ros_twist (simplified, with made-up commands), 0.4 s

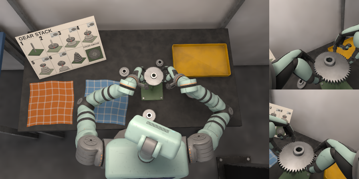R 450 -118 197, 4 49 -87, 100 -2 3, 27, tips 9 12 104, 11 67 105, 5 36 62. L 450 -25 196, 3 -48 -87, -100 -1 -3, 27, tips 9 -12 104, 12 -67 105, 5 -37 62. Base. Camera 43 64 1399, 27 -3 -96, -3 -100 2

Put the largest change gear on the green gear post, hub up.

right_twist: {linear: {x: -0.050, y: -0.014, z: -0.040}, angular: {x: 0.00, y: 0.00, z: 0.00}}
right_gripper: {position: 0.012}
right_thumb: {thumb_x: -0.002, thumb_y: 0.005, thumb_z: -0.003}
right_index: {index_x: 0.002, index_y: -0.006, index_z: -0.004}
right_middle: {middle_x: 0.000, middle_y: 0.000, middle_z: 0.000}
left_twist: {linear: {x: -0.050, y: -0.015, z: -0.039}, angular: {x: 0.00, y: 0.00, z: 0.00}}
left_gripper: {position: 0.012}
left_thumb: {thumb_x: 0.000, thumb_y: -0.003, thumb_z: 0.000}
left_index: {index_x: 0.002, index_y: 0.005, index_z: 0.000}
left_middle: {middle_x: 0.000, middle_y: 0.000, middle_z: 0.000}
cmd_vel: {linear: {x: 0.000, y: 0.000}, angular: {z: 0.000}}
